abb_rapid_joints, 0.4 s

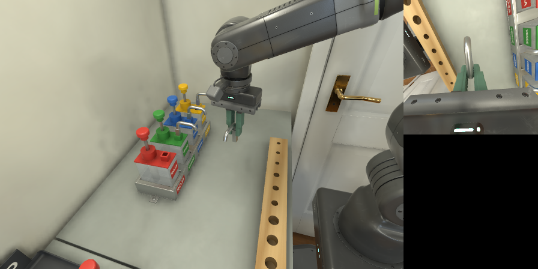R joints 0 13 98 0 69 103, 423 -69 184, -1 0 -100, 97 -23 -1, 11. Torso joints 454. Base. Camera 342 376 516, 29 -74 -61, -95 -32 -7
MoveAbsJ [0.4,12.9,98.4,-0.2,69.3,103.0], vmax, fine, tool0;
g_MoveTo 10.7;
Set_torso [453.9];
Set_base [0.0,0.0,0.0];

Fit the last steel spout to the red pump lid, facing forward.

MoveAbsJ [-3.2,18.0,89.1,0.5,73.6,73.3], vmax, fine, tool0;
g_MoveTo 0.0;
Set_base [0.0,0.1,0.0];
